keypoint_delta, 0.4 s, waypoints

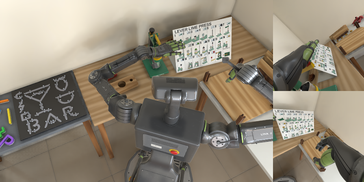R 440 947 709, -20 97 16, 61 -1 79, 30, tips 15 24 124, 24 70 125, 7 69 125, -10 41 66, -22 39 60. L 182 1075 962, 45 86 23, -79 50 -34, 30, tips 56 -103 75, 27 -143 97, 4 -153 102, -18 -145 98, -40 -123 85. Base. Camera 1309, -2 83 56, 100 3 0

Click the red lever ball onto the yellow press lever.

R500500502503501503497501495t500499500i500500500m500500500r500500500l500500500 L499523505508497495500501493t500499499i500500500m500500500r500500501l501500500 B500500500
